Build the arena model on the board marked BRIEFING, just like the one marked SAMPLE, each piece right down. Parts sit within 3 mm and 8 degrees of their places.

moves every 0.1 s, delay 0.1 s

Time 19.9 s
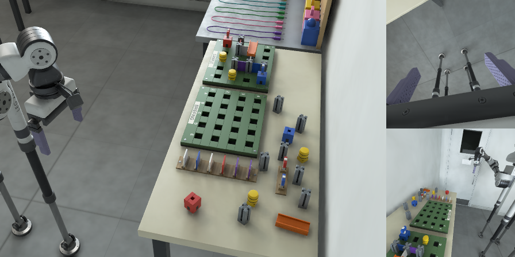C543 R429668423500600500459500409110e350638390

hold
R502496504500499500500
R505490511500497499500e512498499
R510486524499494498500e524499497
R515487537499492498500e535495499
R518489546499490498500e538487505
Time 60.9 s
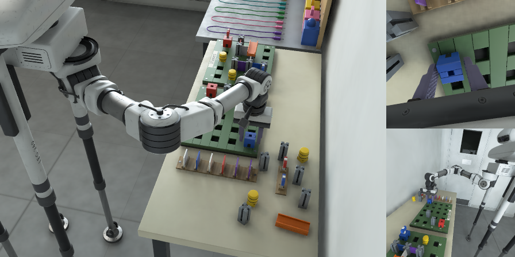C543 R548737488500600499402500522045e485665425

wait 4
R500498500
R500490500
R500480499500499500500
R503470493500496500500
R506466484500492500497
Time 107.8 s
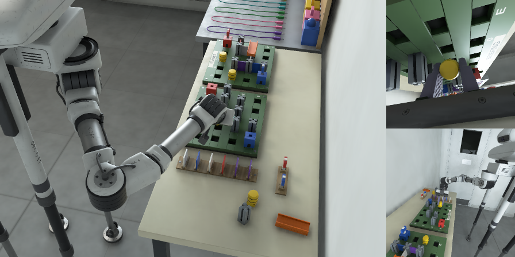C543 R523731508511577563402498520028e455691406

R496502503487490502500
R495502504487490502500
R495501506486490501500
R494501507486489500500
R494502509486488499500
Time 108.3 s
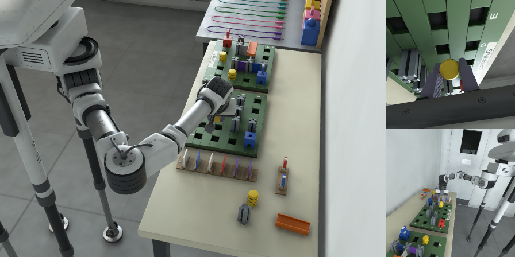C543 R521731510499590543400498502028e470678412

R493502510486489499500
R493501511486489498500
R493501512486489498500
R493501512486489497500
R493501512486488497500
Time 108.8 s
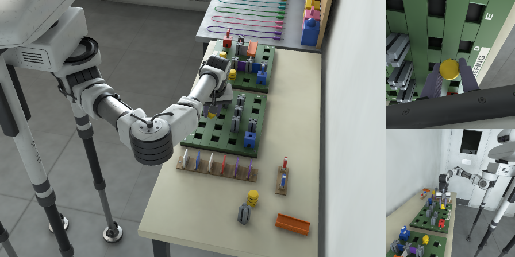C543 R517732516495598517402499481028e485665424

R494501512486488496500
R495501512486489495500
R495501511487489495500
R496500509487489495500
R497500507487489494500
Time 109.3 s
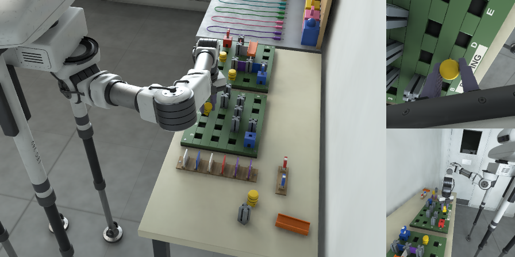C543 R514733522503600491408499460028e496655441

R498500506488489493500
R499501505489489493500
R500501503490490493500
R500502501492493495500
R501503500495495496500
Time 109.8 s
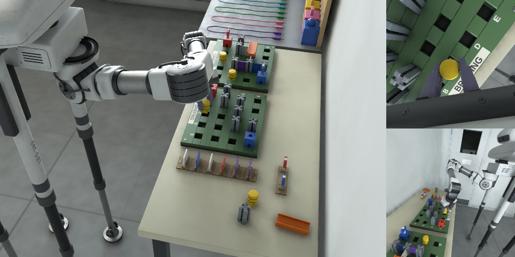C543 R513733524519594473418500443028e502649455

R501503500497497498500
R500501500
hold
hold
R500501500499505498500
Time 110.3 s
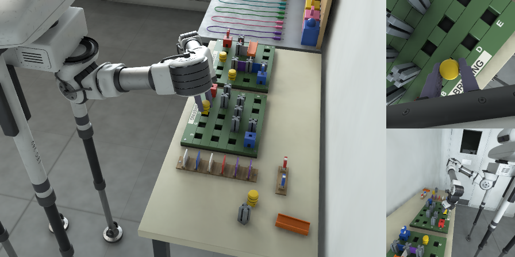C543 R514734524522593470420499440028e502649456

R501503499498509495500
R501505500
R500506500
R500507500
R500507500
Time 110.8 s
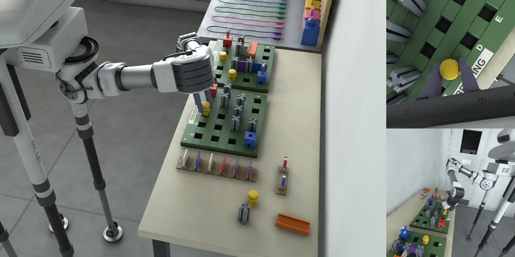C543 R514736524523591466415502447028e504649459

R500506500
R500505500
R500505500
R500505500
hold
